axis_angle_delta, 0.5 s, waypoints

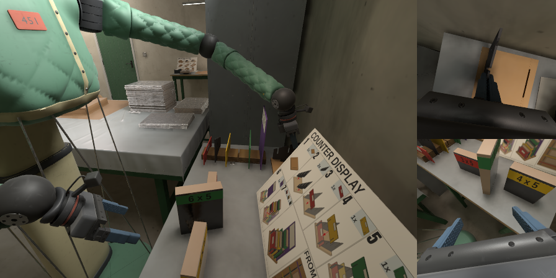R 415 -205 108, 54 45 -71, 72 -68 12, 110. L 896 292 101, 35 1 -94, 1 -100 -1, 3. Base. Camera 696 -494 500, -20 88 -44, 98 20 -4

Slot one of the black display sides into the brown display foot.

right position: 0.0 -0.1 0.0; rotation: 0.39 -0.92 -0.11 0.3
left position: 0.0 0.2 -0.6; rotation: -0.99 0.04 0.15 0.7; gripper: 0.0
base: 0.0 0.0 0.0
